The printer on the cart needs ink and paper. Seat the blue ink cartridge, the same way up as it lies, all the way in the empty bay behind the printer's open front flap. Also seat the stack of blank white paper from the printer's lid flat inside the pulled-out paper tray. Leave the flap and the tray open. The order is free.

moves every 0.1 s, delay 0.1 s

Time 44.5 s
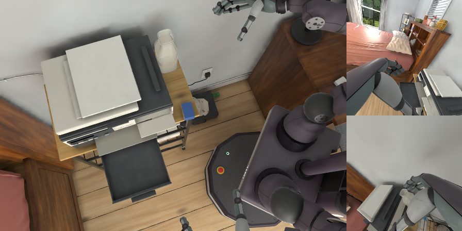C573 R545673383426547452451511586114t515476637i521609641m504609641r487610636l472611618e684656351 L523652244466563570587493548114t515524637i521391641m504391641r487390636l472389618e642667203

hold
Rt508505502i500504499m500501500
Rt538528503i502518494m500509500r500505499l500501500
Rt565565490i503529487m500533495r498518496l497506496
Rt559595465i505539476m500541490r497533489l494513491
Rt514604448i503525483m500544478r495539480l490521483
Rt481575458i502512489m500525483l490521481
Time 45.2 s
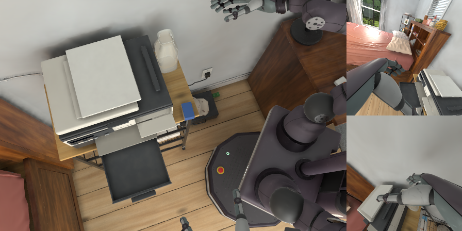C573 R545673383426547452451511586074t591560616i525649621m504650633r485639628l468618614e684656351 L523652244466563570587493548114t515524637i521391641m504391641r487390636l472389618e642667203

Rt474537480i501505494m500510491r498512490l494509491
Rt485511496i501502498m500498501r499505495l497503496
Rt492498506i502492508m500461523r500488510l499499501
Rt490488515i503478518m501394514r504427526l502469516
Rt483480518i503473520m502375458r509378490l512417505
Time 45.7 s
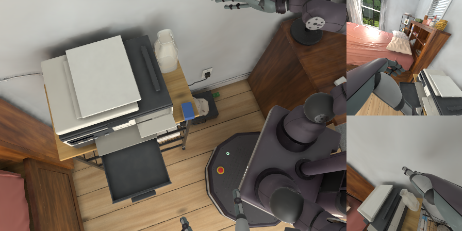C573 R545673383426546452451511586016t562613589i528650620m504638638r482648623l460628605e684656351 L523652244466563570587493548114t515524637i521391641m504391641r487390636l472389618e642667203

Rt475479515i501473516m501419424r508397436l518405461
Rt480486506r505455425l513443437
Rt489495501m500500479l506487457
Rt498498499m500501494l502501487
Rt500498499i500499500l501502494 Lt500499500i500501500m500501500r500501500l500501500
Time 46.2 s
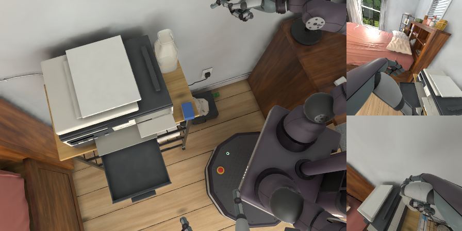C573 R545673383426547452451511586000t534591606i530618640m505531569r491529562l478529561e684656351 L523652244466563570587493548114t515524637i521391641m504391641r487390636l472389618e642667203

R491502501503498499500m500500499 L495504503502499498500t500489502i500512500m500512500r500512500l501510503
R477505502507496498500 L487511507506498494500t500487502l501512502
R460508503513493496500 L476520511510496489500t500484501i500511500m500512500r500512500l500514501
R447511504517492495500 L468527515513495486500t500487500i500512500m500512500r500512500l500511500
R440512504519490494500 L465530516515494484500t500488500i500512500m500512500r500512500l500511500
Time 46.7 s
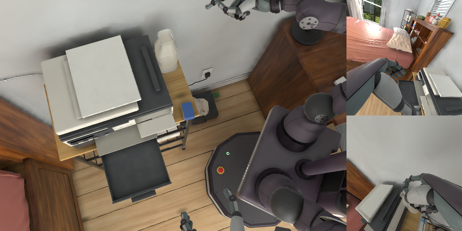C573 R537675384430553452446505584000t534589605i529617640m505532567r491529561l479531556e673652355 L519656247469560574585483550087t515507640i521405641m504405641r488405636l473406621e638663205

R438513504520490494500 L465532517515494483500t500488500i500512500m500512500r500512500l500512500
R438513505520490494500 L465532517515493483500t500489500i500512500m500512500r500512500l500511500
R439513504520490494500 L466532518515493483500t500491500i500512500m500512500r500512500l500511500
R439513504520490494500 L465531517516493484500t500494500i500512500m500512500r500512500l500512500
R440513504520490494500 L466531517516494484500t500496500i500512500m500512500r500511500l500510500
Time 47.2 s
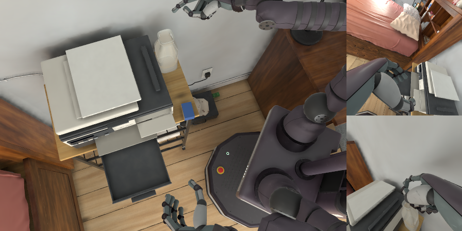C573 R511682386443572461434487574000t534589605i530618640m505532567r491529561l479531556e646648362 L504669255475549584572451550049t515490640i521426641m504426641r488425636l473424621e624656208

R440513504520490494500 L466531517516494484500t500496500i500505500m500505500r500505500l500505500
R440513503520490495500 L467531518515494483500t500494500i500504500m500504500r500504500l500502500
R440513503520490495500 L467531518515494483500t500504500m500501500
R440513503520490495500 L467531518515494483500t501492499i500508498m500505499
R440513503520490494500 L467531518515493484500t500496500i500501500m500501500
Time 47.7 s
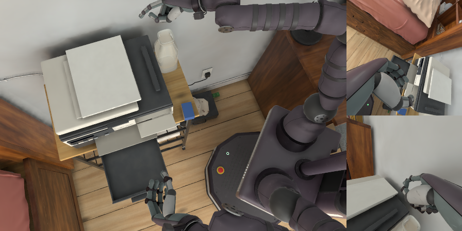C573 R485689388455586477421474556000t534589605i530618640m505532567r491529561l479531556e619653366 L489682263478534591552425540036t515486640i521436641m504435641r488435636l473432621e606651211

R440513502520490494500 L467532518515493484500t500488498i500504498m500503499
R440514502520489494500 L468531518515493484500t499500500i500496501m500498500
R440515503520489495500 L468531518516494484500i500497501
R443519504518491495500 L468531518516494484500
R448523505516493497500 L468531518516494484500
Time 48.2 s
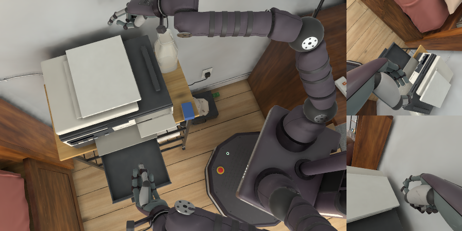C573 R459696390466594498411469534000t534589605i530618640m505532567r491529561l479531556e589668365 L474695271475517595529407525029t515480639i521436641m504436640r488435636l473432621e586649217

R456529507511495498500 L468532520515494483500
R465533509507497499500 L468532523515494484500
R473533510 L470531528513494486500
R480530509 L473528534510495489500
R488520507 L478524538507497493500
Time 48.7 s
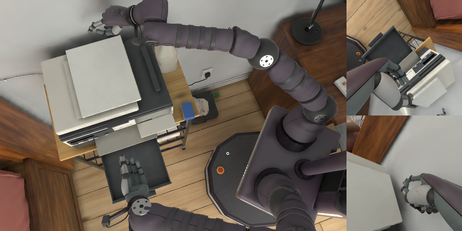C573 R442709393469595508408468524000t534589605i530618640m505532567r491529561l479531556e570688361 L459708281469503595505400505030t515480639i521436641m504435640r488435636l473432621e566653225

R495511504 L482521541
L486517540
L490513535
L494508524
L498504513
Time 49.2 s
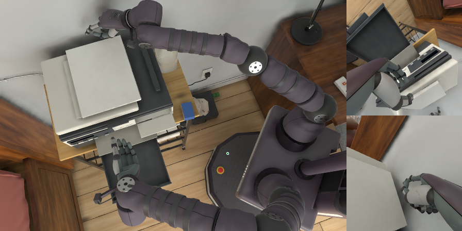C573 R439713394469595508408468524000t534589605i530618640m505532567r491529561l479531556e568691360 L451716297467500595500400500030t515480639i521436641m504435640r488435636l473432621e555657231

hold
hold
hold
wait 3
R504499500 L502498500
hold
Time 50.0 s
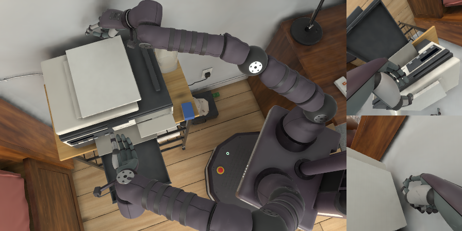C573 R439713394469595508408468524000t534589605i530618640m505532567r491529561l479531556e568691360 L451717299467500594500400500030t515480639i521436641m504435640r488435636l473432621e555657232

R504498500
L502498501
hold
hold
R503506501 L501499505
R504513502 L500499510
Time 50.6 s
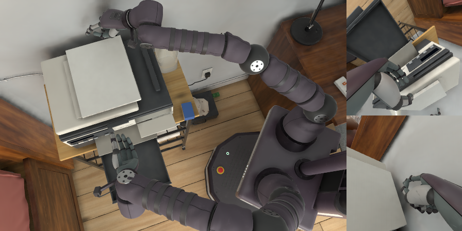C573 R439713394469595508408468524000t534589605i530618640m505532567r491529561l479531556e569690361 L451717299467500594500400500030t515480639i521436641m504435640r488435636l473432621e555657232

R504520504 L499499515
R504521503 L498499517
R505518498 L498499516
R507513490 L498499514
R510507480 L499499513
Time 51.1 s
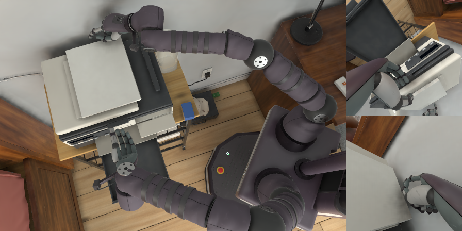C573 R440721395469595508408468524000t534589605i530618640m505532567r491529561l479531556e573685363 L450717305467500594500400500030t515480639i521436641m504435640r488435636l473432621e553657234

R512502472 L498499512
R513500468 L498499512
R513500465 L498499511
R513500466i501499501 L498499511
R513500466 L498499510
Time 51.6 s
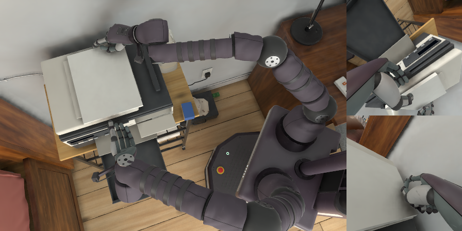C573 R445722383468594508409467524000t534589605i529619640m505532567r491529561l479531556e580674357 L448717310467500594500400500030t515480639i521436641m504435640r488435636l473432621e552658237

R513499466i501498501 L498499510
R513499466 L498499510
R512500468 Lm500498501
R511500473i501497501
R508500483 Lm500495502
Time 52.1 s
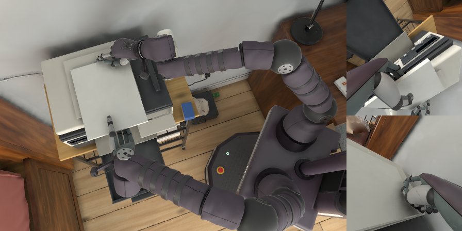C573 R450722369468594508409467524000t534589605i529618640m505532567r491529561l479531556e584666348 L447716313467501594500400501028t515481639i521436641m504439639r488435636l473432621e550659239

Lm500494503
Lm500493503
R501500500
Lm500492502
Ri501498500
Lm499491503
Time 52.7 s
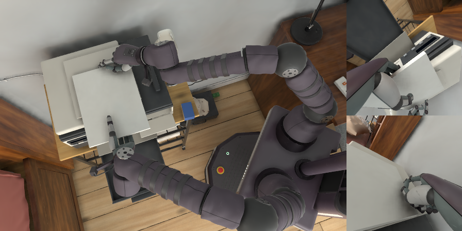C573 R451722365469595508409467524000t534589605i530617640m505532567r491529561l479531556e585665346 L447716313467501594500400501028t515481639i521436641m504439640r488435636l473432621e550659239

Ri501499500
Lm499490503
R501499501 Lm500490502
hold
Lm500490502
Lm500490502
Ri499500500 Lm500489502
R502494502 Lt500489500i500512500m500508501r500512500l500512500
R504483504i499501500 L501503503m500510501
R509472507 Lt500497500i500501499m500503500r500505500l500506500
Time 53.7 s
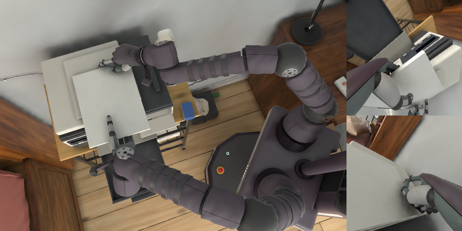C573 R451722366469595508408468524000t534589605i530616640m505532567r491529561l479531556e585665347 L447717313467501594500400501018t515475639i521442641m504441641r487441637l473439621e550659239

R516465509i500501500 L502499502t501496498i499501497m500496498r500500499
R524463510 L502499501t502483494i499508495m500499497
R533461512 L502501501t504469487i499516492m500504496r501503498
R539462513 Lt504470486i499517492m500505497r501505498
R540463512 L501501501t504468485i498521491m500509497l500502500
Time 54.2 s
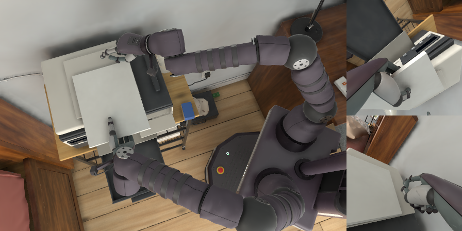C573 R459707370468594508409467524000t534589605i529618640m505532567r491529561l479531556e596659352 L447717314467500594500400500004t516464636i521445638m504445638r488444635l473441621e550659239

R535469510 L501502501i498522491l500504500
R528475508 L501502501t504468485i498523491m501511497l500505500
R519483505 L502494499501501500500i499522491
L503481496502501500500t504470486i500520491m501508496
L504466491503500501500t503473489i501517492m500507496r500502499l500502499
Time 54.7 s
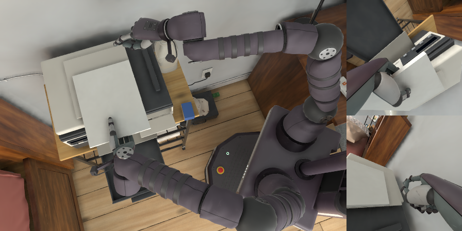C573 R471696373468594508409467524000t534589605i529618640m505532567r491529561l479531556e607654355 L447717314468501595500400501004t516465637i520447640m505446639r488445635l473446621e550659239

R502499500 L506456485504500501500t501478491i499515493m500506497r500502500
L510457476504500501500t501480493i500513495m500505498r500501500
L514464464504500501500t501482493i499511495
L517476451t501483494i499509497m500504499
L521486443t501484494m500504499
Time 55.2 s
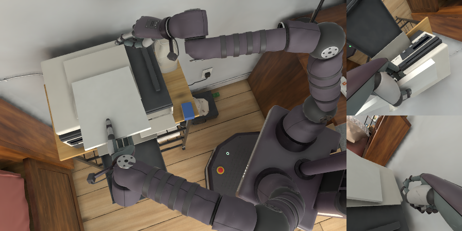C573 R472696374469595508409468524000t534589605i529618640m505532567r491529561l479531556e607654355 L450701304468496594501400496006t516467638i521447639m504446639r488446635l473447620e559655231

L522494439t501483494
L523497438t501482493i499510496m500505498
L523498437t501480492i499512495
L524498437t501479492m500506497
L524501437
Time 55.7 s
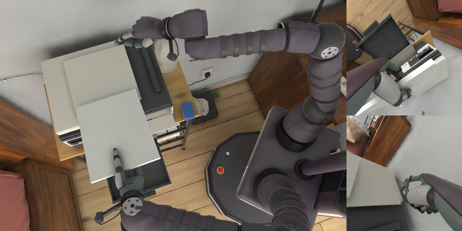C573 R472696374469595508408468524000t534589605i529618640m505532567r491529561l479531556e607654355 L460700278467496594501400496006t516467638i521447640m504445639r488445635l473447620e570652222

L523505438t502478491i498513495m500507497
L522514441r500501500
L521524445t502477491
L518537454i499513494
L514549466
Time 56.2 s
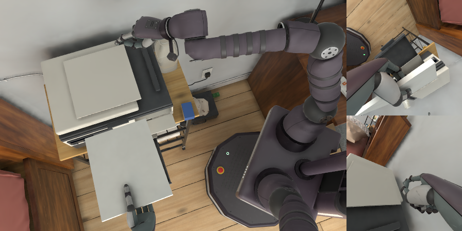C573 R472696374469595508409468524000t534589605i529618640m505532567r491529561l479531556e606654355 L469706252467496594501400496006t516467638i521446640m504445639r488445636l473447620e574652218

L509558479t502478491
L505563490
L503563496
L503560499
L502553499501499500500
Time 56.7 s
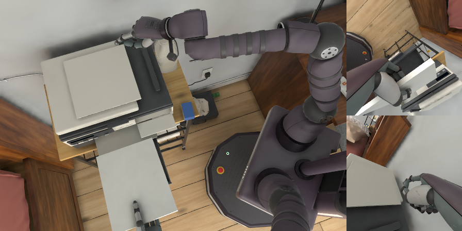C573 R472696374469595508409468524000t534589605i529618640m505532567r491529561l479531556e606654355 L471731244468495595502400496006t516466638i521446639m504445639r488445636l473447620e562657218

L502542499
L502527500
L502513501
hold
hold
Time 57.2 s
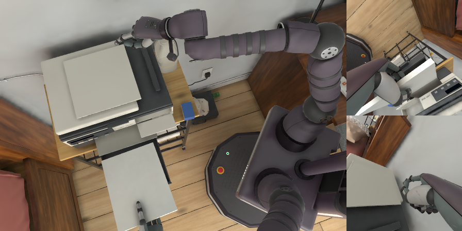C573 R472696374469595508409468524000t534589605i529618640m505532567r491529561l479531556e607654355 L472746244467495594501400495006t516466638i521446639m504445639r488445636l473447620e555661217

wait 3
L501497501
hold
Lt502477491r500500501
hold
hold
L502509500502501500500r500502499
L502520500502502499500
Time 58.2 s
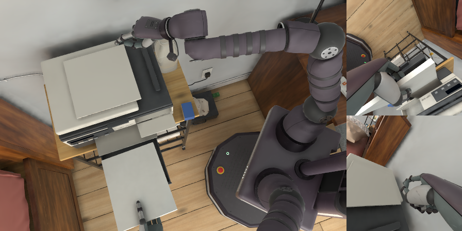C573 R472696374469595508409468524000t534589605i529618640m505532567r491529561l479531556e607654355 L472746244467495594501400496006t516466638i521446639m504445639r488445637l473447620e555661217

L502527500502503499500
L501525500
L501521501
L501519501
L501518502
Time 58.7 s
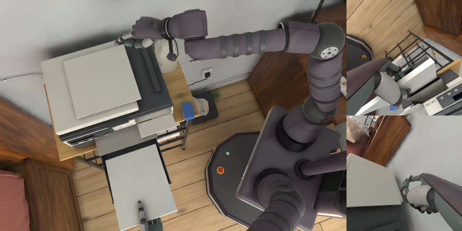C573 R472696374469595508409468524000t534589605i529618640m505532567r491529561l479531556e607654355 L472756244470495595500400494006t516466638i521446639m504445639r487445636l473447620e547667217

L501517502
L501511502
hold
L501500501500500500500t501479491i499513495m500507496r500501500
hold
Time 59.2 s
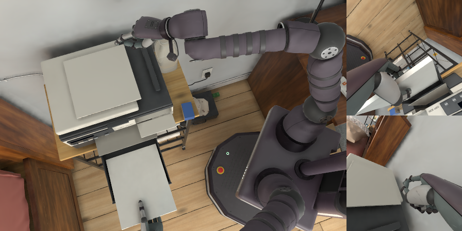C573 R472696374469595508409468524000t534589605i529618640m505532567r491529561l479531556e607654355 L472762245470494595500400494005t516466638i521446639m504445639r487445636l473447620e544670216

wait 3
Lt502478491i498514495r500502500
hold
L502499500
Li499514494r500503499
hold
hold
Rt500498503m500500501
Rt499481519i498497500m500498514r500500501
Rt493444536i496495500m500513547r500501503l500500501
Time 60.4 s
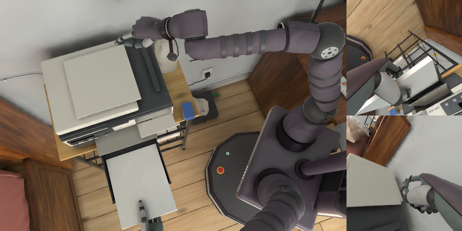C573 R472696374469595508409468524000t534583612i529617640m505530572r491529561l479531556e607654355 L472762245470495595500400494005t516466638i521447640m504445639r487446637l473447620e544670216

Rt487416531i495494500m500546565r500501505l499500503
Rt484422513i497495500m502569551r501501506l499501505
Rt488443496r500502505l499501505
Rt493471494m500534503r500502504
Rt497486496m500516500
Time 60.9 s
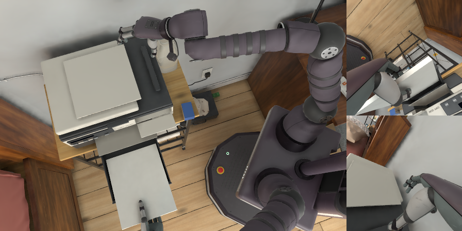C573 R472696374469595508409468524110t516480639i524609640m506601640r491532569l478531562e607654355 L472762245470495595500400494005t516466638i521447640m504445639r487446637l473447620e544670216

Lt501479492m501506498r501503499
R503500500501498500500t500511502i500491500m500488500 L501499500500500500500t501486495i499509497m500504499r501502499
R507503497502494501500t500511502i500487500m500488500 Lt500497499i500502499m500501499r500501500
R512506495504489502500t500510501i500488500m500488500 L501498499t500501500i500498500m500498500r499498500l500498500
R516509493506484503500t500505500 L502498499t500503500i500496500m500496500r500496500l500496500
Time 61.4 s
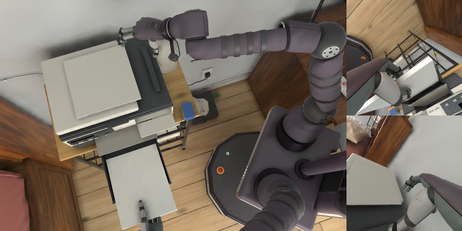C573 R473697373467594509408466518094t515488640i524597640m506596640r491532570l478531562e609653356 L472763244470495595500400495008t516468639i521446640m504445639r487445637l473447620e544670216

R518511491507481504500i500499500m500499500 L503498496t500508500i500493500m500493500r500491500l500491500
R519513490507479504500t500512502i499493501m500494500r500500498l500500499 L506498487t500522501i500480501m500481501r501483499l500478500
R520513490507478504500t500501500i500498500m500499500r500500499l501500500 L509497478499500500500i500484501m500485501r500485499
R521513490508478504500t500510501i499494500m500494500r500500498l500501498 L512497471498500499500m500491501r500490499l500487500
R521512490508479504500t500496499i500501500m500501500r500500501l500500501 L513496471496500499500r500496500
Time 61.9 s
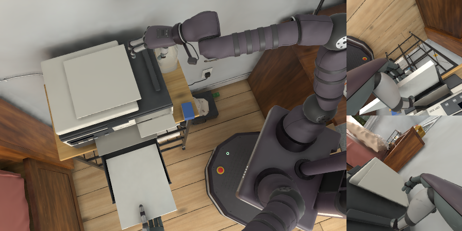C573 R480702369459591508409461486080t515496641i524591641m506591640r491532569l478532562e618652363 L474762238470496595500400495049t516490640i521426641m504426640r487426636l472424621e545669215

R521513490508479504500 L512497475492500498500t499501500
R521513490507479504500 L511497481489499497500
R522514491507478504500 L510497485488499497500
R523513491507478504500 L510497487487499496500
R523514491508478504500 L510496487487499497500
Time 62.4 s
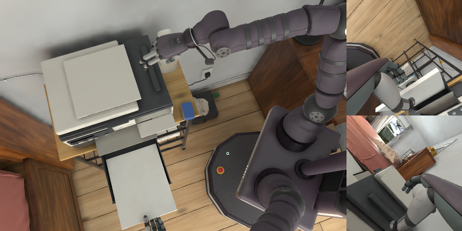C573 R488708364452587504421459454084t515492640i523592641m506592640r491532570l478532563e625656375 L478762229469511594495401510050t515491640i521426641m504426640r487425636l472422621e550665215

R523514490508478505500 L510496487486499496500
R523515491508478505500e513522536 L510496487487499496500
R524515491507478505500 L509497488487499496500
R524517491507479505500 L509499489487500497500
R524518491508479505500 L508502491488500497500
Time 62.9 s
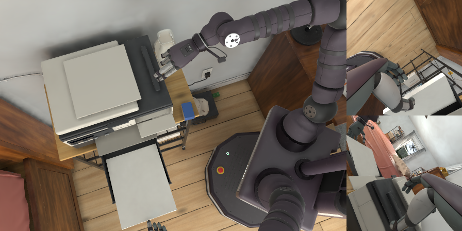C573 R498715360445583498443461428084t515492640i523592641m506592640r491532570l478532563e631664389 L482762223469531590489405529050t515491640i521426641m504426640r487425636l472422621e557659218

R524519490508479506500 L504509499492500498500
R524521490508479506500 L500514508
R524523490509479506500 L496514518
R524526489509480506500 L494509523
R524528488510480506500 L492505526e493500511
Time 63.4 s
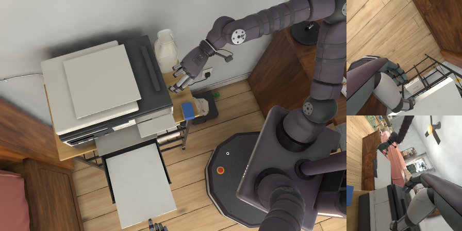C573 R507724355439579491472468410084t515492640i523592641m506592640r491532570l478532563e635675401 L482767227470537588488407535050t515491639i521426641m504426640r487425636l472422621e556659220

R523531488510480506500 L492504527
R522533488511480507500 L491504527
R522537488511481507500 L492504526
R522540487512482507500 L493503525
R521542486512483506500 L493503525t501500500
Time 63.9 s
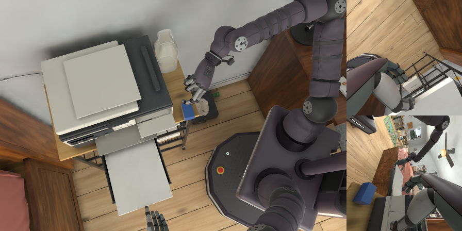C573 R516739349434574485502482402084t515492640i523592641m506592640r491532570l478532563e636686409 L478769238469537588488407535050t515491639i521426641m504426640r487425636l472422621e553660224

R519543486512483506500 L493502525
R517540487511485505500 L492502524
R514533490510488505500 L493501522
R510524492507492503500 L494500521
R506513496504495502500 L495500519
